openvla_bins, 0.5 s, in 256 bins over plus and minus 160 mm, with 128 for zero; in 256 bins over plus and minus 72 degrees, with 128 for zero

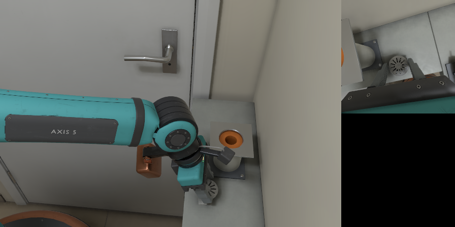R 84 168 797, 37 66 65, -13 73 -67, 53. Camera 739, 0 -68 -74

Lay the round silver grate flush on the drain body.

117 103 103 128 128 128 113
